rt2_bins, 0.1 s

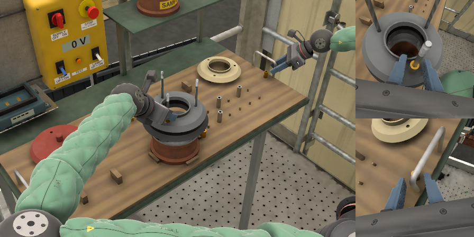R 800 -455 62, 56 46 -68, 63 -77 0, 34. L 706 149 209, 12 -73 -68, -99 -16 0, 31. Base. Camera -57 746 1043, 58 -48 -66, -63 -78 1

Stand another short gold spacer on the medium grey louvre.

0 127 127 129 128 128 128 176 126 139 131 128 128 128 183 128 128 128
